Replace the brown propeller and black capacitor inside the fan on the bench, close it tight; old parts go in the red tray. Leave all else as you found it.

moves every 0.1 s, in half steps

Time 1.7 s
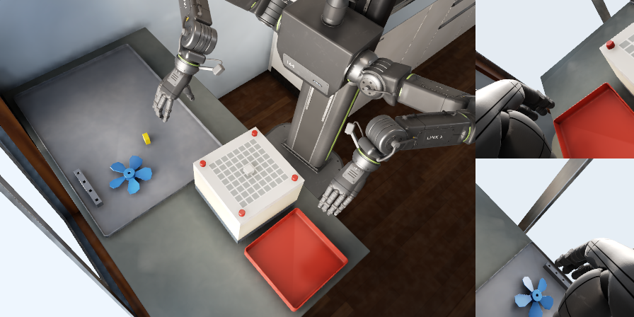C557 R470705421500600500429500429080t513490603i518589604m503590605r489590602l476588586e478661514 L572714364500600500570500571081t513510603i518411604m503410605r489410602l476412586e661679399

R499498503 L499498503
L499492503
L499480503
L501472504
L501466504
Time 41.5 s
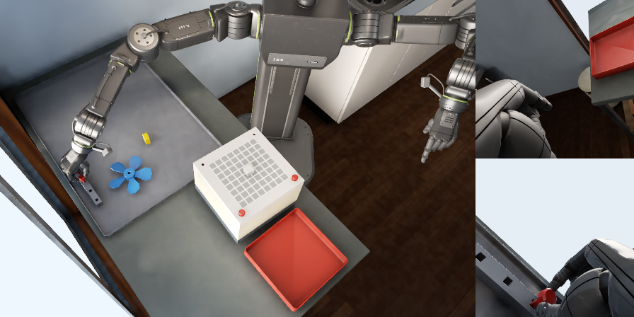C557 R392768400500600500426500433006t513526604i513553605m505537553r492536547l482535543e440704482 L637709399500600500531500595061t513511603i513411604m505464563r492467556l482467550e684682483

R502512501t500499500i500501500
R502492501t500498500i500502500
R503476503t500498500i500502500
R501468504t500494500i500505500m500500501r500499501l500499501
R504466501t500492500i500507500m500499505r500497503l500500502
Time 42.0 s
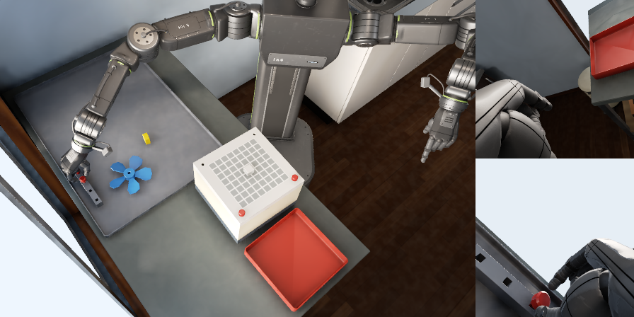C557 R392766400500600500426500433013t513521604i513558605m505537554r492535547l482535543e440704483 L637709399500600500531500595061t513511603i513411604m505464563r492467556l482467550e684682483

R527468494502494500500m500500505r500499505l500499503
R554468483500486500500m500500505r500499504l501498503
R588464473500478500500m500500505l501499504e496476511
R611460466500472500500i500501500r500501503l500500503
R627456462500470500500r500501503
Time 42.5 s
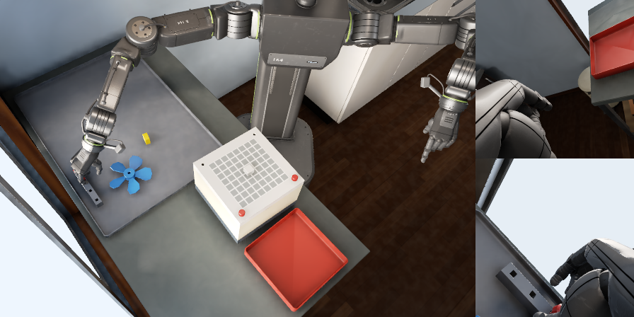C557 R405759396500600501434500425020t513516604i513562605m505537562r492534553l482533548e439701485 L637709399500600500531500595061t513511603i513411604m505464563r492467556l482467550e684682483

R635454461500468500500m500500501l500500501
R637454460500468500500
R637454460500466500500r500499501l500499501
R637454460500466498500e516472470
R636454458500466498500e520472462
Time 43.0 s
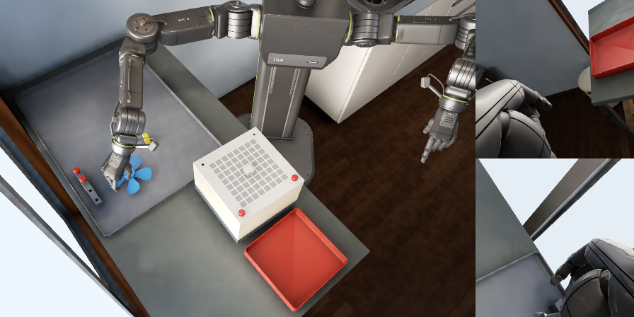C557 R432751387499600500452500412021t513516604i513563605m505537562r492534555l482533550e440697484 L637709399500600500531500595061t513511603i513411604m505464563r492467556l482467550e684682483

R636454458500466498500e523472460
R636454458500468498500e528472454
R635456461500468500500
R635454461500468500500
R635454461500466500500
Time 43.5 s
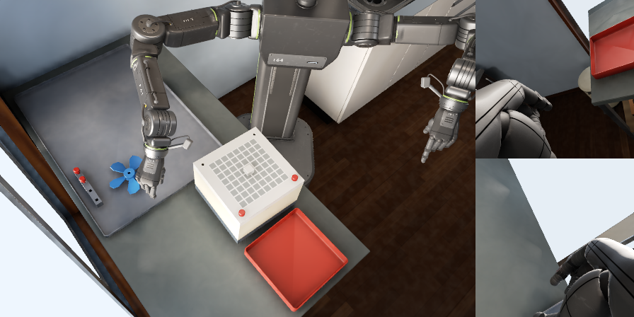C557 R458742378499600500473500404021t513516604i513563605m505537562r492533555l482532550e445691475 L637709399500600500531500595061t513511603i513411604m505464563r492467556l482467550e684682483

R635454461500466498500
R634456459500466498500e551476439
R634456459500466498500e556476440
R632460459500466498500e562476438
R633464461500466500500
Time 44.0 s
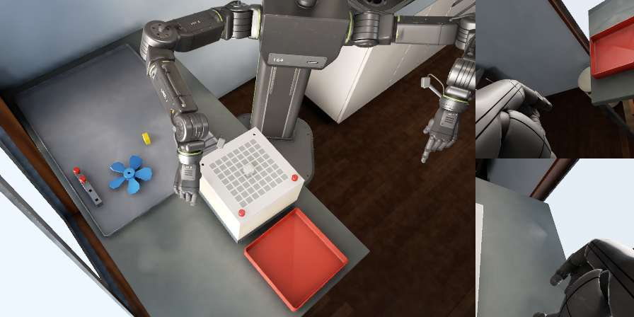C557 R485733370499600500496500400021t513516604i513563605m505537562r492533555l482532550e455686464 L637709399500600500531500595061t513511603i513411604m505464563r492467556l482467550e684682483

R633472461500466500500
R635480461500468500500
R631494461500470498500
R619510464500472498500e576510445
R587532476498480499500
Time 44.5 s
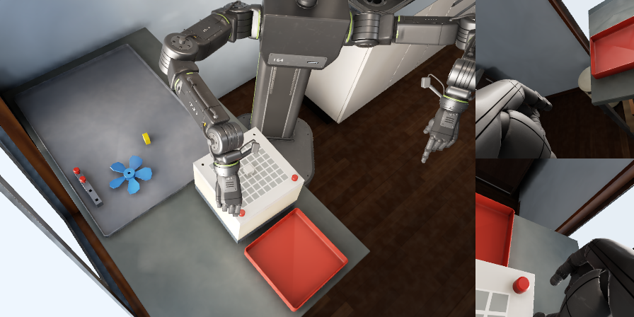C557 R510732361499600501517501401021t513516604i513563605m505537562r492533555l482532550e469686452 L637709399500600500531500595061t513511603i513411604m505464563r492467556l482467550e684682483

R550546486498488499500
R520542497
hold
hold
R499502502
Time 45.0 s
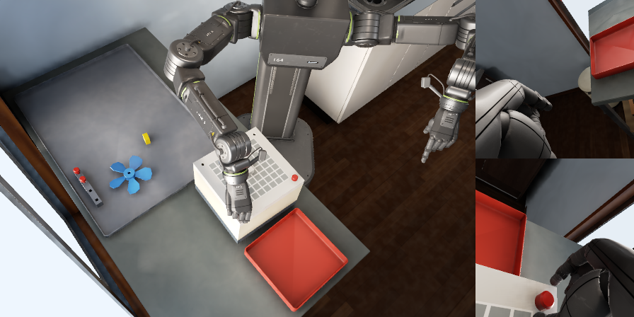C557 R515738360500600500521500402021t513516604i513563605m505537562r492533555l482532550e473689449 L637709399500600500531500595061t513511603i513411604m505464563r492467556l482467550e684682483

hold
hold
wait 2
R495498503
hold
hold
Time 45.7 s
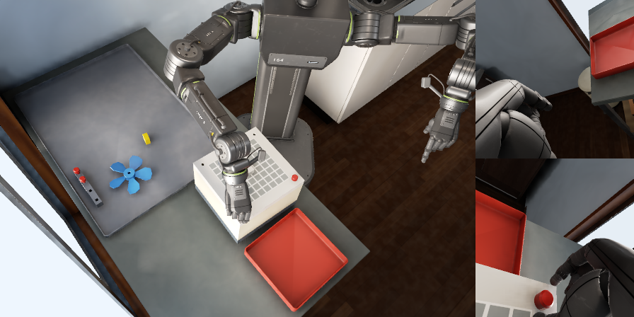C557 R514738360500600500521500402021t513516604i513563605m505537562r492533555l482532550e472689449 L637709399500600500531500595061t513511603i513411604m505464563r492467556l482467550e684682483

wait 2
R499504504t500504500i500495500
R499508506t500510500i500490500
Rt500511500i500489500
Rt500510500i501490500
Rt500502500i501495500
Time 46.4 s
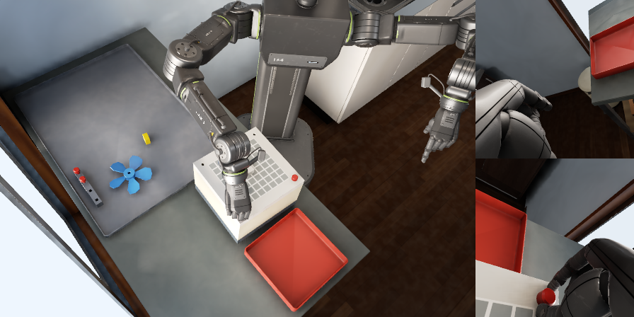C557 R514738361500600500521500402006t513526604i513554606m505537562r492533555l482532550e472689449 L637709399500600500531500595061t513511603i513411604m505464563r492467556l482467550e684682483

Rt500503499i501493498
Rt502518493i504479491m500500498r500500498l501501498
Rt504531484i506468481m500500497
Rt505534481i505466478r500500497
Rt506534481i502466478m500500497l500500498
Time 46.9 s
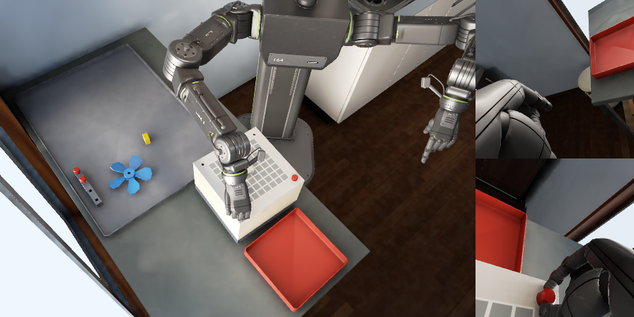C557 R515739361500600500521500402003t510528603i516550605m505537560r492533553l482533548e472689449 L637709399500600500531500595061t513511603i513411604m505464563r492467556l482467550e684682483

Rt509534481i505466479r500500498
Ri506467480m500500497r500500498l500500498
R497492503r500500498l500500498
R497482503
R498468500t511534481m500500498r500500498l500501498
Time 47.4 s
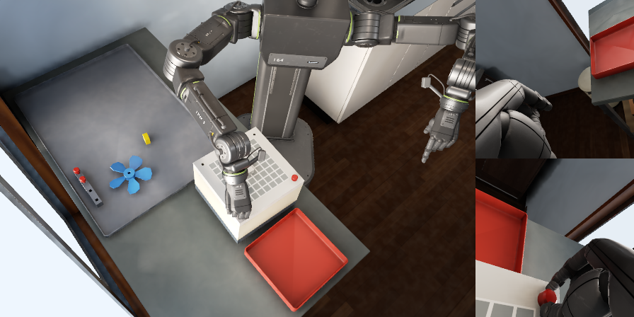C557 R515738361500600500521500402003t510528603i514551605m505537556r492533550l482533545e472689449 L637709399500600500531500595061t513511603i513411604m505464563r492467556l482467550e684682483

R499454502
R501442504
R501438504t504535480m500501498r499501499l500501499
R501454504
Rt500533481
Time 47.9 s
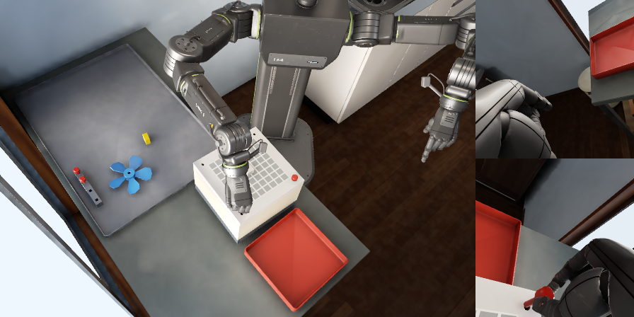C557 R515729361500600500521500402003t519528604i513551605m506538553r491534548l482535543e473686449 L637709399500600500531500595061t513511603i513411604m505464563r492467556l482467550e684682483

hold
Rt499533481i508466479r500501499
hold
hold
hold
R489478505500502500500t497530484i507468481r500501499
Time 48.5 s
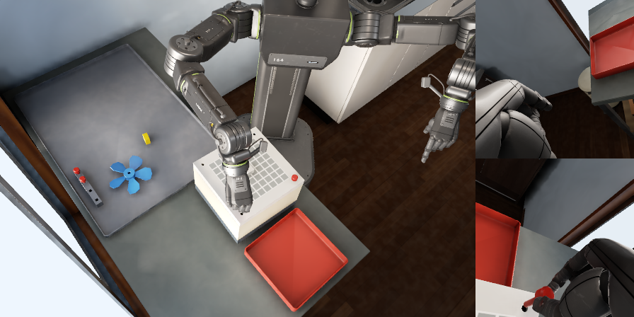C557 R514728361500600500521500402003t519528603i513551605m506538553r491535547l482535543e473685449 L637709399500600500531500595061t513511603i513411604m505464563r492467556l482467550e684682483

R473458508500504500500t495525488i505473486e494480512
R437454519500514500500t495521491i505477489e473476525
R404468530500524500500t496518493i504479491e452480540
R377488537500530500500t499517494i504482492e436490550
R363502540500530500500t501515495i503483494
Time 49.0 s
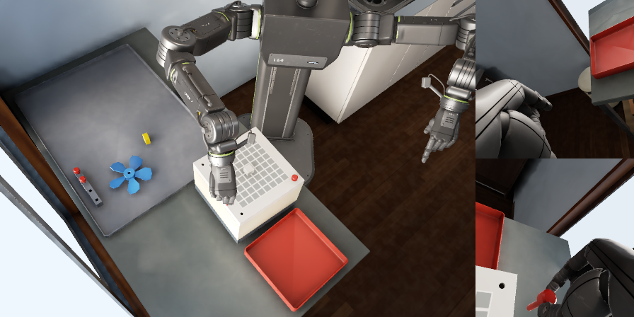C557 R502722364500600500510500401005t511527604i515551605m506538553r492536547l482535543e466682455 L637709399500600500531500595061t513511603i513411604m505464563r492467556l482467550e684683483

R363514540500532500500t502514495i500485494
R367524539500536500500t505513496i497486495
R369530539500538500500t506513496i501486495
R367536539500538502500i502487495e450518549
R363538540502538501500t503513496e456516547
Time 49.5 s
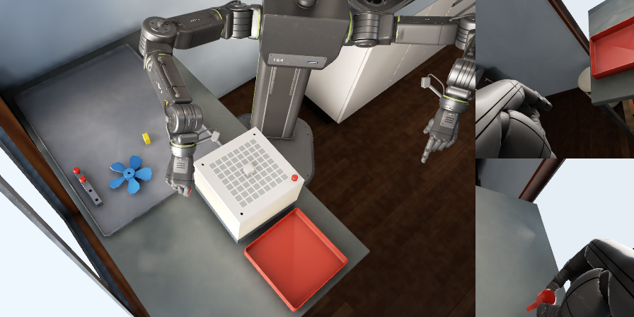C557 R475727371500600500486500401005t513526604i513551605m506538553r492536547l482535543e453685466 L637709399500600500531500595061t513511603i513411604m505464563r492467556l482467550e684682483

R363540540500536502500i502487495
R363540540500536500500
R363540540500534500500i502488496
R363540540500536500500
R365540539500534502500
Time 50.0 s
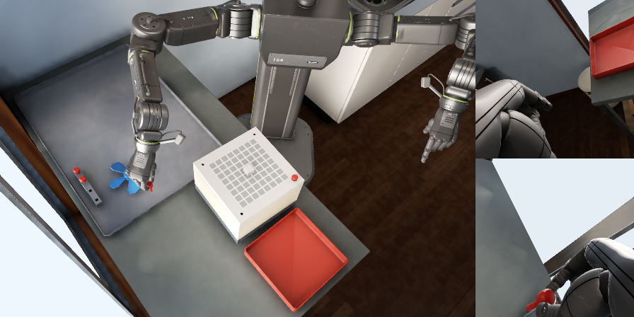C557 R448735379500600500463500407006t513526604i513551605m506538553r492536547l482535543e445690476 L637709399500600500531500595061t513511603i513411604m505464563r492467556l482467550e684682483

R365540539500536502500e480520529
R365538539500536502500e485518524
R364538542500536500500e488516517
R364538542500536500500
R364540542500534502500
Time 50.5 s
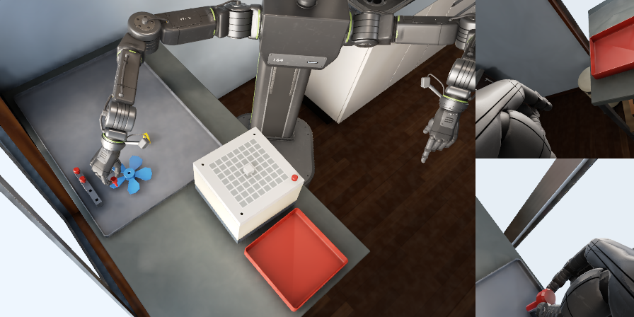C557 R421743387501600500441501419005t513526604i513551605m506538553r492536547l482535543e441694481 L637709399500600500531500595061t513511603i513411604m505464563r492467556l482467550e684682483

R367542539500534502500
R383550533500530502500
R404560528499526502500
R439568518
R468566512
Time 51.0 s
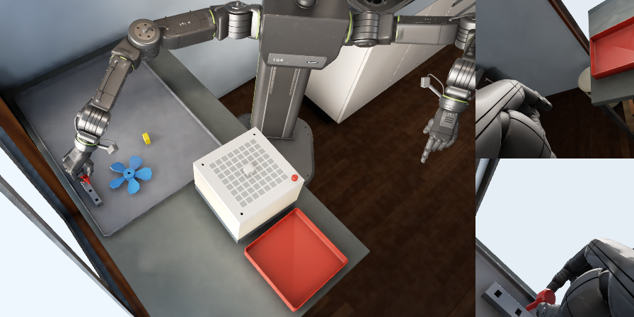C557 R399754393500600500427501432005t513526604i513551605m506538553r492536547l482535543e441699479 L637709399500600500531500595061t513511603i513411604m505464563r492467556l482467550e684682483

R489548505
R499526502500502500500
hold
hold
hold
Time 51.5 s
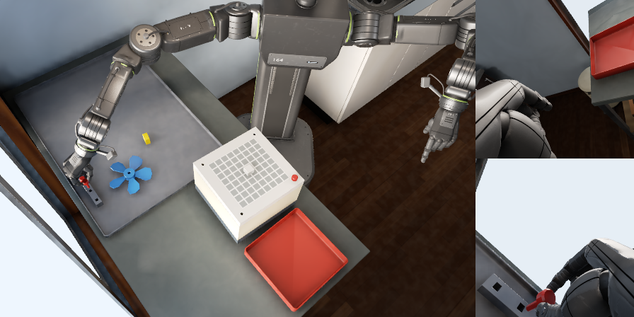C557 R397760393500600500425500433005t513526604i513551605m506538553r492536547l482535543e442702478 L637709399500600500531500595061t513511603i513411604m505464563r492467556l482467550e684682483

hold
hold
R502498501
R504496501
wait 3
R505506503496500499500
R506514501494500499500
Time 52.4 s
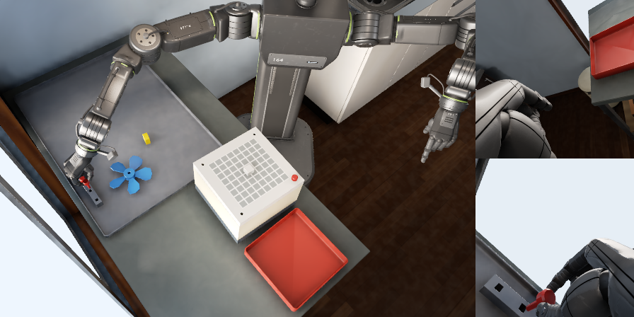C557 R398760393500600500425500433005t513526604i513551605m506538553r492536547l482535543e442702478 L637709399500600500531500595061t513511603i513411604m505464563r492467556l482467550e684682483

R504516501494500499500
R500514500
R496512501
R496510501
R499514502e506500490
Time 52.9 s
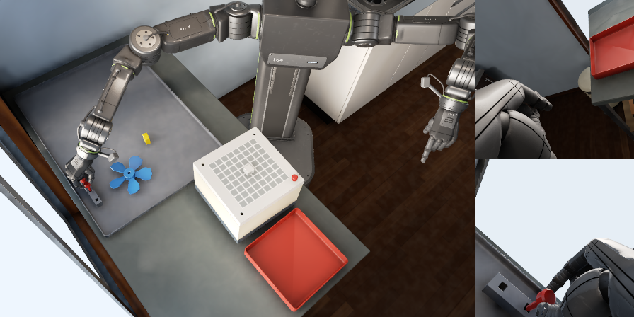C557 R398764393500600497425499433005t513526604i513551605m506538553r492536547l482535543e442703479 L637709399500600500531500595061t513511603i513411604m505464563r492467556l482467550e684682483

R500516502
hold
hold
hold
hold
R501512504t500509498i501491497
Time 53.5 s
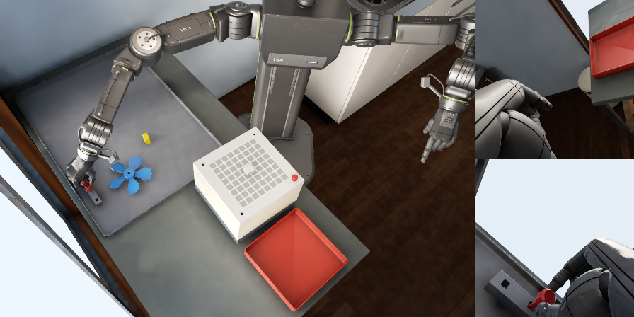C557 R398766393500600497425499433005t513526604i513551605m506538553r492536547l482535543e442703478 L637709399500600500531500595061t513511603i513411604m505464563r492467556l482467550e684682483

R500522502t500503499i500497499
R500522502t500499500i500501500
Ri500501500
R502492501t500498500i500502500
R503478503t500498500i500502500
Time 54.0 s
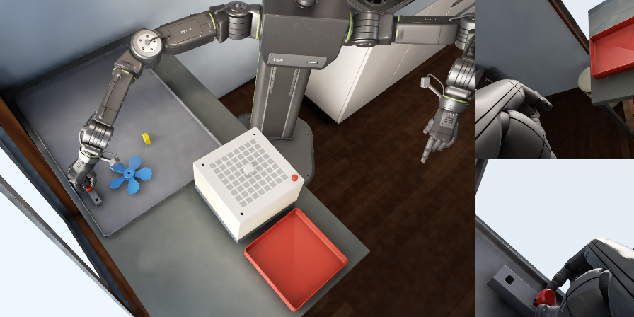C557 R398769393501600497425499433009t513524604i513553605m506538553r492536547l482535543e442705477 L637709399500600500531500595061t513511603i513411604m505464563r492467556l482467550e684682483

R503468503t500494500i500507500m500500501r500499501l500499501
R505464503t500493500i500509500m500500502r500497503l500500502
R527464502500494500500m500498506r500499505l500498504
R555460499500488500500m500498506r500500504l500499502
R592456499500482500500m500499506r500500502l501498503
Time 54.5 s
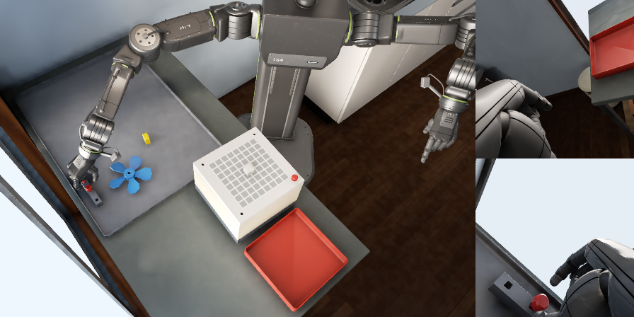C557 R401762393500600497427499432020t513517604i513563605m506536558r492534551l481534546e441702480 L637709399500600500531500595061t513511603i513411604m505464563r492467556l482467550e684682483

R617448500500478500500m500501504r500501503l501499503
R631442498500474500500e488476536
R637440499500474500500r500500502e493474522
R639440498502472500500l500500501e497474515
R642440500502472500500r500499501e501476504
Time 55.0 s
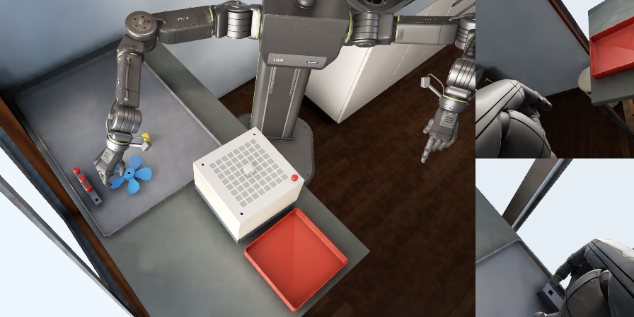C557 R422753392500600497438498422021t513516604i513563605m506537562r492534554l482532549e438697487 L637709399500600500531500595061t513511603i513411604m505464563r492467556l482467550e684682483

R642440500502472500500e504476499
R642438500502472500500r500500501
R641438498502474500500
R641440498502472500500
R641442498502472500500
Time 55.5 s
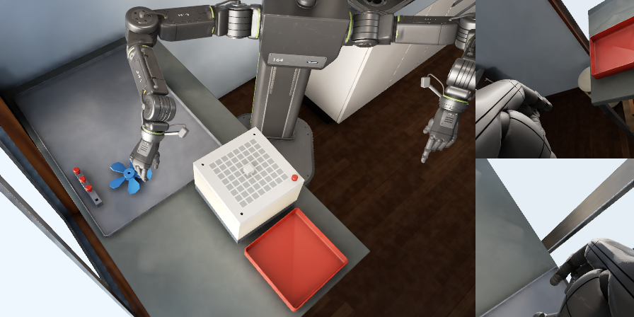C557 R453740391500600498455498411021t513516604i513563605m506537562r492534555l482532550e440693485 L637709399500600500531500595061t513511603i513411604m505464563r492467556l482467550e684682483

R643446498502472500500e524464464
R644452499500472498500e531460456
R646462499500472498500e536458453
R648474501502472500500
R649484498502470500500
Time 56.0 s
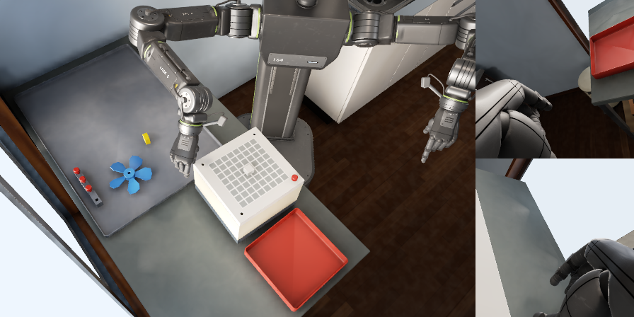C557 R481731390500600498473499404021t513516604i513563605m506537562r492534555l482532550e445685477 L637709399500600500531500595061t513511603i513411604m505464563r492467556l482467550e684682483

R649490498502470500500
R649494498500470500500
R650496500500470500500e565474434
R652498500500470500500e571474434
R652498500501470498500e577476435
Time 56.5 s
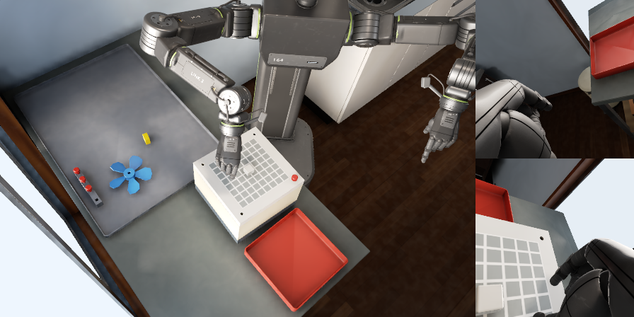C557 R508730389499600499491499400021t513516604i513563605m506537562r492534555l482532550e457680464 L637709399500600500531500595061t513511603i513411604m505464563r492467556l482467550e684682483

R652498500501470498500e582482436
R649498498501470498500e586486439
R648498499500472500500
R641506498500472500500
R628516501500474500500
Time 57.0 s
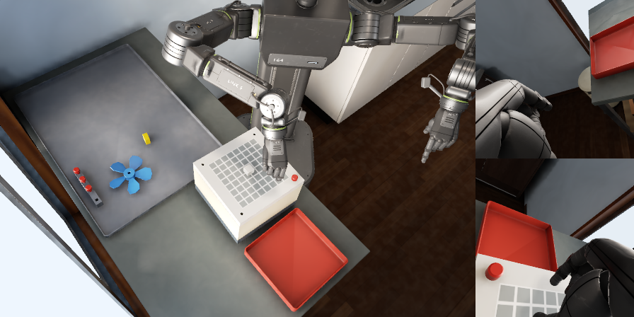C557 R541730388499600501513501401021t513516604i513563605m506537562r492534555l482532550e474677452 L637709399500600500531500595061t513511603i513411604m505464563r492467556l482467550e684682483

R591534502500482498500
R552548502
R519542502
Re507508494
hold
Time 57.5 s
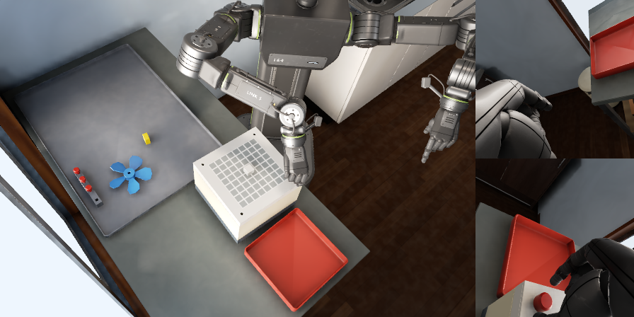C557 R553737388500600501520501402021t513516604i513563605m506537562r492534555l482532550e482681447 L637709399500600500531500595061t513511603i513411604m505464563r492467556l482467550e684682483

R499502502
hold
hold
hold
hold
R494498501
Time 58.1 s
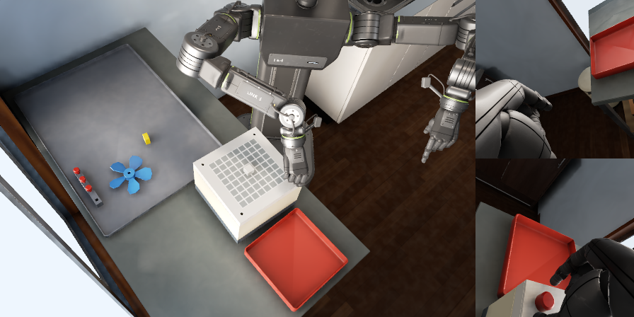C557 R553738388500600500520500402021t513516604i513563605m506537562r492534555l482532550e482680447 L637709399500600500531500595061t513511603i513411604m505464563r492467556l482467550e684683483

hold
hold
R497500503
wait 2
R497504505t500504501i500495500
R497508507t500509501i500489500
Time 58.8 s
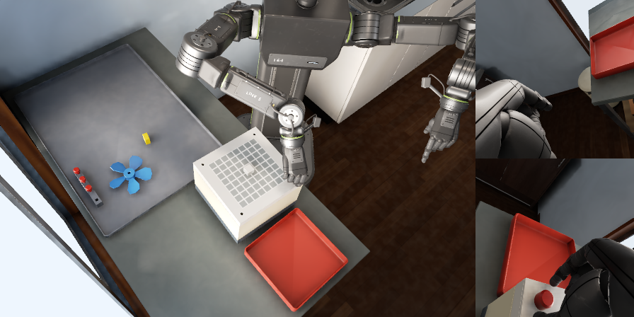C557 R553738388500600500520500402017t513518605i513560606m506537562r492534555l482532550e482680447 L637709399500600500531500595061t513511603i513411604m505464563r492467556l482467550e684683483

Rt500511500i500488500
Rt500505500i500494500
Rt501511497i502488496m500500499r500500499
Rt502523490i504476489m500500497r500500497l500501498
Rt504535481i507467480l501500498
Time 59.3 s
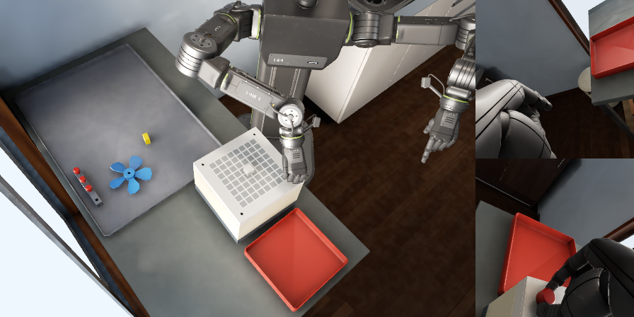C557 R552739388500600500520500402004t513527604i515551605m506537560r492534554l482533549e481680447 L637709399500600500531500595061t513511603i513411604m505464563r492467556l482467550e684683483

Rt505535480i506467479m500500497l501500498
Rt505534481i505466479m500500497r500500498l501500498
Ri506467480r500500498
Rm500500497r500500498l500500498
R497500503t507534481r500500498l500500498
R497494503
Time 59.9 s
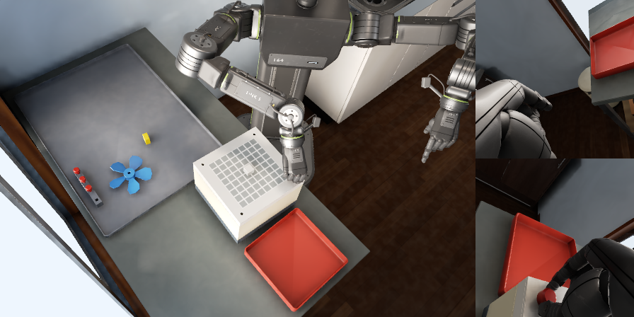C557 R553739389500600500520500402003t512528604i514551605m506537555r492534550l482533545e481681447 L637709399500600500531500595061t513511603i513411604m505464563r492467556l482467550e684683483

R497484503m500500498r500500498l500501498
R499470502
R499454502
R499440504m500501499r500501499l500501499
R499436504
